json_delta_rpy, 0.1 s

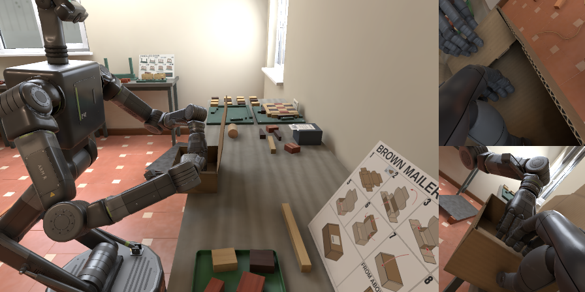R 437 -101 842, 1 54 -84, 1 84 54, 38, tips 14 19 125, 21 73 126, 4 72 126, -12 70 122, -28 72 109. L 442 45 797, 8 -1 -100, 1 100 -1, 71, tips 13 -3 125, 20 -88 125, 4 -89 125, -13 -89 122, -27 -89 109. Base. Camera 556 -932 1304, -2 92 -39, 100 1 -2

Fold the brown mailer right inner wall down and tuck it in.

{"right": {"position": {"x": -0.9, "y": 0.9, "z": -4.5}, "rotation": {"roll": -2.7, "pitch": 0.3, "yaw": 0.1}, "grip": 0.39}, "left": {"grip": 0.57, "thumb": {"thumb_x": 0.0, "thumb_y": -2.0, "thumb_z": -0.1}, "index": {"index_x": 0.0, "index_y": 1.3, "index_z": 0.0}}}
